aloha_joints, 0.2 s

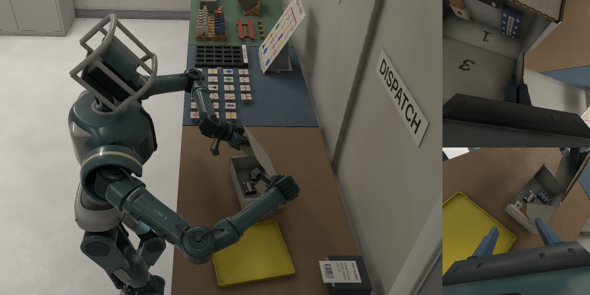R joints 74 43 -66 79 -70 88 -117, 512 -166 1053, -14 57 -81, 50 75 44, 78. L joints 74 35 -86 121 -160 94 -85, 520 118 1043, 81 13 -57, -20 98 -6, 2. Torso joints 453. Base. Camera 241 -1133 2125, 10 75 -66, 99 -10 3
[1.291, 0.608, -1.507, 2.105, -2.786, 1.646, -1.481, 0.02, 1.295, 0.754, -1.151, 1.386, -1.215, 1.533, -2.050, 0.71, 0.453, 0.000, 0.000, 0.000]

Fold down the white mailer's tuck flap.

[1.289, 0.610, -1.505, 2.100, -2.773, 1.638, -1.484, 0.03, 1.164, 0.749, -1.060, 1.291, -1.025, 1.447, -2.051, 0.76, 0.453, 0.000, 0.000, 0.000]
